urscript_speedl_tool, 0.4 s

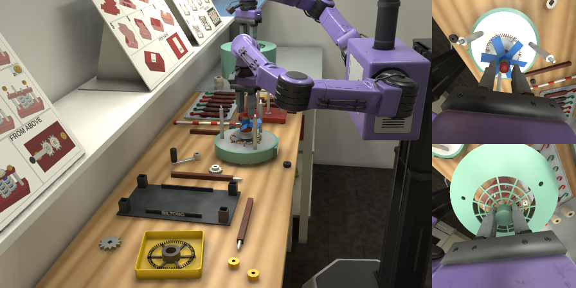R 113 385 1803, 0 100 0, -74 0 67, 35. L 83 545 1477, 0 100 0, -75 0 66, 35. Base. Camera 704, -1 41 91, 100 3 0

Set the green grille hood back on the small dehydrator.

speedl(in_tool([0.170, -0.126, -0.001, 0.00, 0.00, 0.00]), a=5) # right
rq_move(187) # right
speedl(in_tool([0.133, -0.065, -0.097, 0.00, 0.00, 0.00]), a=5) # left
rq_move(142) # left
set_base([0.000, 0.000, 0.000])
